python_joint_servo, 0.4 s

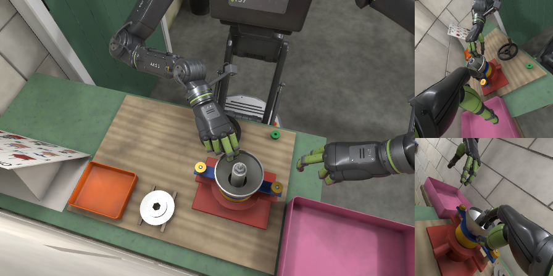R joints 45 30 -56 116 24 -51 34, 505 22 178, 38 33 -86, 66 56 50, 22, tips 15 28 124, 23 66 125, 6 66 125, -10 40 66, -21 39 59. L joints 88 52 -80 78 119 -81 -62, 512 251 234, -1 1 -100, -5 100 1, 96, tips 15 12 123, 24 -105 125, 6 -106 126, -10 -40 66, -21 -39 59. Torso joints 456. Base. Camera 778 65 787, -43 -15 -89, -27 96 -3
right.servo_j([0.782, 0.525, -0.981, 2.017, 0.415, -0.885, 0.590])
right.gripper.move(0.022)
right.move_thumb(0.015, 0.028, 0.124)
right.move_index(0.023, 0.066, 0.125)
right.move_middle(0.006, 0.066, 0.125)
right.move_ring(-0.010, 0.040, 0.066)
right.move_little(-0.021, 0.039, 0.059)
left.servo_j([1.538, 0.916, -1.395, 1.361, 2.081, -1.408, -1.084])
left.gripper.move(0.096)
left.move_thumb(0.015, 0.012, 0.123)
left.move_index(0.024, -0.105, 0.125)
left.move_middle(0.006, -0.106, 0.126)
left.move_ring(-0.010, -0.040, 0.066)
left.move_little(-0.021, -0.039, 0.059)
torso.move(0.456)
base.move(0.000, 0.000, 0.000)

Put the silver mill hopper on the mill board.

right.servo_j([0.783, 0.524, -0.981, 2.018, 0.416, -0.886, 0.590])
right.gripper.move(0.012)
right.move_thumb(0.015, 0.033, 0.124)
right.move_index(0.023, 0.062, 0.125)
right.move_middle(0.006, 0.061, 0.125)
left.move_index(0.024, -0.106, 0.124)
left.move_middle(0.006, -0.107, 0.126)
left.move_little(-0.022, -0.039, 0.059)
